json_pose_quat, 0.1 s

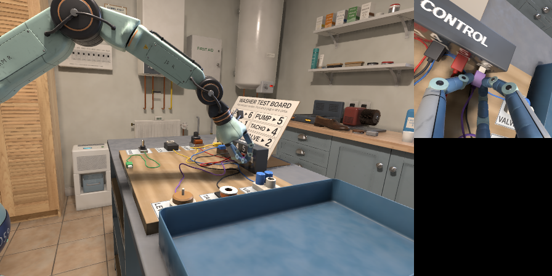R 698 -114 902, 54 -2 -84, -1 -100 2, 10, tips 0 -27 146, 6 3 146, -4 3 146. Base. Camera 278 -703 1116, 42 88 -21, 90 -42 5
{"arm": {"position": [0.698, -0.114, 0.902], "rotation": [0.013, 0.959, -0.001, 0.283], "gripper": 0.010, "thumb": [0.000, -0.027, 0.146], "index": [0.006, 0.003, 0.146], "middle": [-0.004, 0.003, 0.146]}, "base": [0.000, 0.000, 0.000]}

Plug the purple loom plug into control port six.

{"arm": {"position": [0.702, -0.114, 0.901], "gripper": 0.020, "thumb": [0.000, -0.006, 0.136], "index": [-0.021, -0.012, 0.123], "middle": [0.021, -0.012, 0.123]}}
